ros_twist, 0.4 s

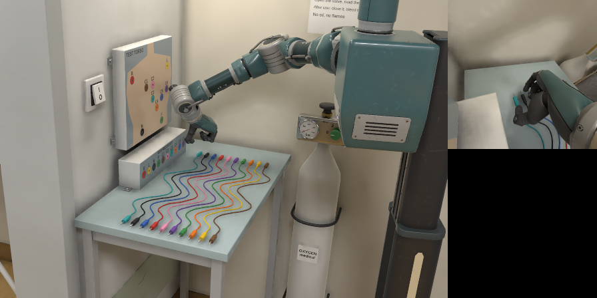R 495 -541 53, 21 -27 -94, -79 -61 0, 22, tips 16 19 111, 17 68 106, 6 44 73, -10 41 65, -22 39 59. Base. Camera 222 1074 656, 11 -93 -36, -99 -13 4

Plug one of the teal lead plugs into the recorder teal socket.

twist: {linear: {x: 0.006, y: -0.006, z: -0.005}, angular: {x: 0.00, y: 0.01, z: -0.03}}
gripper: {position: 0.016}
thumb: {thumb_x: 0.001, thumb_y: -0.014, thumb_z: -0.002}
index: {index_x: -0.005, index_y: 0.029, index_z: 0.011}
middle: {middle_x: -0.001, middle_y: 0.000, middle_z: 0.007}
ring: {ring_x: 0.000, ring_y: 0.000, ring_z: 0.007}
little: {little_x: 0.001, little_y: 0.000, little_z: 0.006}
cmd_vel: {linear: {x: 0.000, y: 0.000}, angular: {z: 0.000}}
